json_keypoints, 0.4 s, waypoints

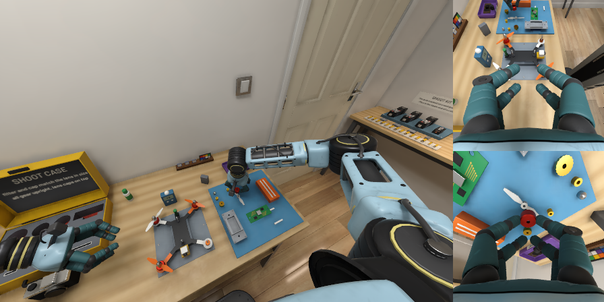R 474 -255 881, 17 -16 -97, 69 72 0, 20, tips 19 -18 131, 19 18 131, -19 10 128, -19 -9 128. L 394 193 989, -2 -79 -62, -100 2 0, 26, tips 19 21 131, 19 -21 131, -19 -21 131, -19 21 131. Base. Camera 129 -35 1455, 67 -32 -67, -42 -91 0
{"right": {"points": [453.9, -236.7, 997.6, 460.3, -269.8, 880.8, 487.7, -241.1, 880.9], "thumb": [18.6, -18.3, 130.5], "index": [18.6, 17.6, 130.6], "middle": [-18.6, 10.2, 128.2], "ring": [-18.6, -9.5, 128.2]}, "left": {"points": [396.1, 287.0, 1063.2, 371.4, 193.3, 988.9, 417.0, 192.3, 988.9], "thumb": [18.6, 20.9, 131.2], "index": [18.6, -20.9, 131.1], "middle": [-18.6, -21.1, 131.4], "ring": [-18.6, 21.1, 131.1]}, "base": [0.0, 0.0, 0.000]}

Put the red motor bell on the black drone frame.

{"right": {"points": [393.4, -153.6, 1007.9, 413.7, -174.6, 890.8, 422.4, -151.3, 890.8], "thumb": [18.6, -12.0, 128.7], "index": [18.6, 7.4, 126.9], "middle": [-18.6, 6.8, 127.5], "ring": [-18.6, -7.4, 127.1]}, "left": {"points": [396.8, 286.8, 1062.6, 372.4, 193.0, 988.4, 417.9, 191.9, 988.7], "thumb": [18.6, 21.0, 131.3], "index": [18.6, -20.6, 131.4], "middle": [-18.6, -21.7, 131.2], "ring": [-18.6, 21.6, 131.5]}, "base": [-0.1, -0.1, 0.000]}
